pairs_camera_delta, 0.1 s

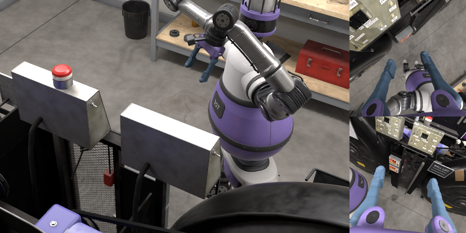R -98 -520 2146, -20 88 -42, -98 -16 14, 100. L 72 -149 1713, -39 72 57, -59 -67 44, 60. Camera 2510, 4 -76 -65

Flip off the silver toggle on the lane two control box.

R: position x=+0 y=+0 z=-1 | L: position x=+20 y=+27 z=-30 rotation rx=-5.1 ry=+3.1 rz=+6.0 grip=-40
